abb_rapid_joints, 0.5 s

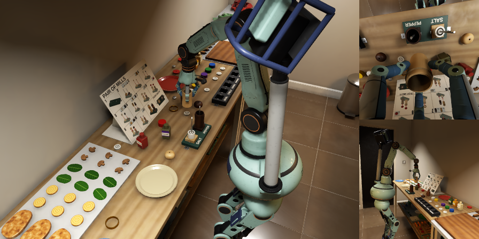R joints 34 7 118 5 49 -76, 326 -216 211, 1 0 -100, 78 63 1, 45, tips 0 -30 146, 26 15 147, -28 16 146. Torso joints 294. Base. Camera 86 1043 1088, 17 -76 -63, -98 -21 -1
MoveAbsJ [33.8,6.9,118.3,5.4,48.8,-76.3], vmax, fine, tool0;
g_MoveTo 45.5;
Set_thumb [0.0,-29.8,146.2];
Set_index [25.9,14.9,146.6];
Set_middle [-28.3,16.1,146.3];
Set_torso [294.3];
Set_base [0.0,0.0,0.0];

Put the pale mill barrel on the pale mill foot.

MoveAbsJ [23.7,-5.5,129.3,4.2,50.1,-69.7], vmax, fine, tool0;
g_MoveTo 30.8;
Set_thumb [0.0,-15.2,140.9];
Set_index [6.1,2.8,137.9];
Set_middle [-9.3,5.0,138.9];
Set_base [0.1,0.0,0.0];
